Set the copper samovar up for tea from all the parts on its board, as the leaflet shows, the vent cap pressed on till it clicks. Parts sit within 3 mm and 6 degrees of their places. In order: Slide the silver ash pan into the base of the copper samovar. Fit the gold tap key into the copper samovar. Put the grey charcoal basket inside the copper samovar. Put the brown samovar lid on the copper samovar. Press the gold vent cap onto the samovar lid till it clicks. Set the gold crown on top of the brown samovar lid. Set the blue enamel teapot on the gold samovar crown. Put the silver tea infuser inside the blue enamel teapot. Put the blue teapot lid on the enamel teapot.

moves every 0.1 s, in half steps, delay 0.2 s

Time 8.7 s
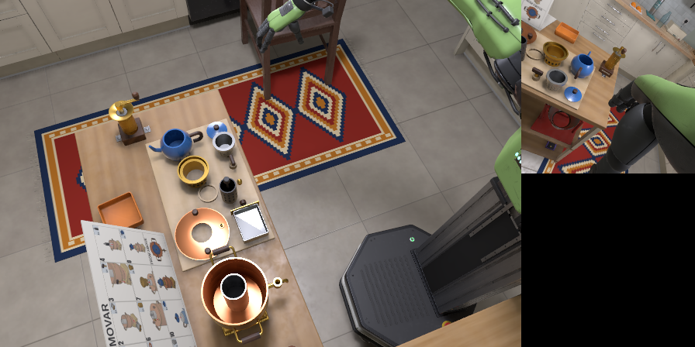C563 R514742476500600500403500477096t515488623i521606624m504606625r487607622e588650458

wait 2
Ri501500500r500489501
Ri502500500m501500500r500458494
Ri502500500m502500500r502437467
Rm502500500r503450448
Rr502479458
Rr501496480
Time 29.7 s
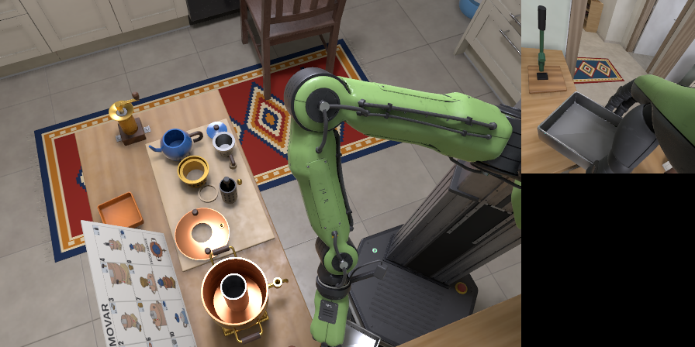C563 R541738270523596486468494406075t515501625i524592625m506589625r490542556e522641352

B500500557
B500500549
B500500538
B500500527
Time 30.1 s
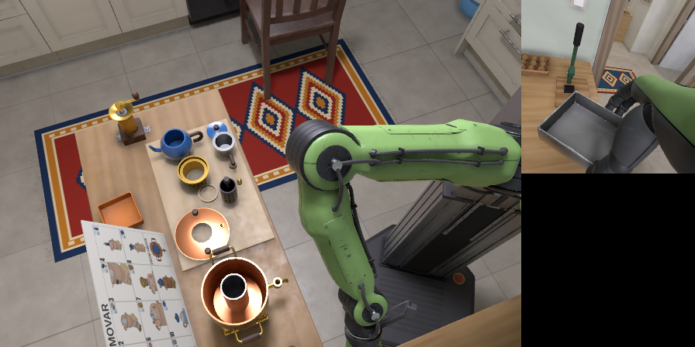C563 R557738251525596491485494401075t515501625i524592625m506589625r490542556e523641327

B500500515
R499500503
hold
hold
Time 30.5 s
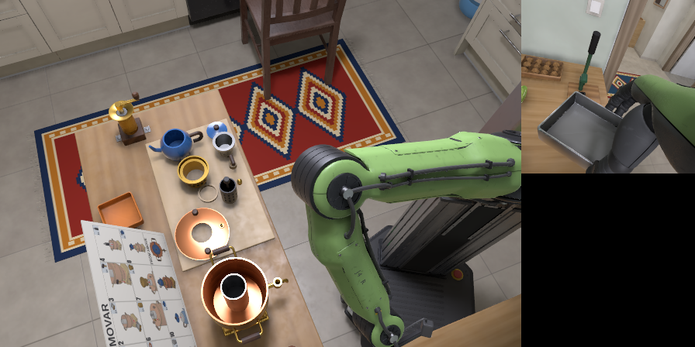C563 R564738245526596493492494400075t515501625i524592625m506589625r490542556e525641316

hold
hold
R496508505500506500500
R489516512499514498500
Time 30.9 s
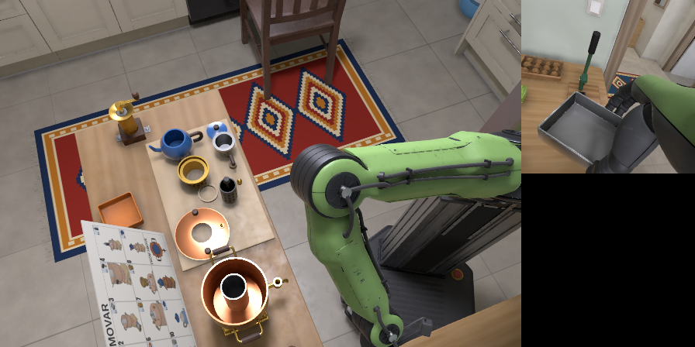C563 R563738245526596492492494400075t515501625i524592625m506589625r490542556e525641316

R480528520497522499500
R472536530497530499500
R468542538499534498500
R467542541500536500500
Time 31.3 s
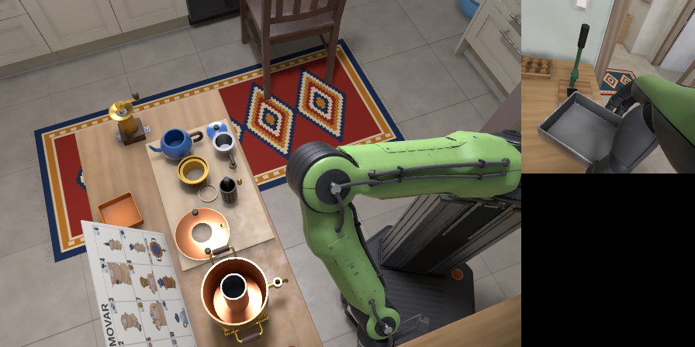C563 R560743248525596488481493402075t515501625i524592625m506589625r490542556e523646320

R467540541502538499500
R468540543502538499500
R469538544502538499500t503536497i500481500m499482498r500501500
R472536548503536501500
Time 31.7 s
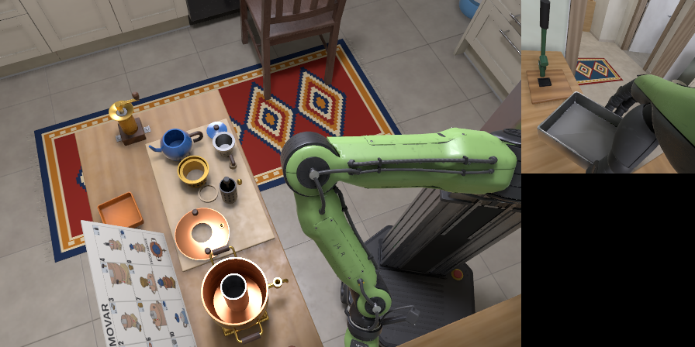C563 R553751256522596482455493411075t515501625i524592625m506589625r490542556e520659332

R473534546503536501500
R475532545503536498500
R478530546503538498500
R478530546503538498500
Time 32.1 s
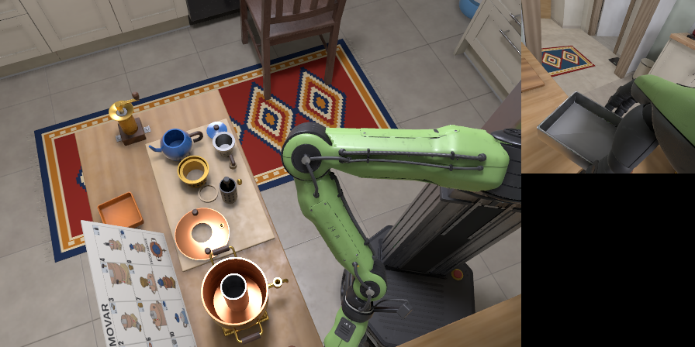C563 R546759266517596478433495426075t515501625i524592625m506589625r490543556e522671345

R479530548503538498500e522550548
R479528548503538498500e523544542
R483528547503536498500e525544541
R486528548503536498500e529544541
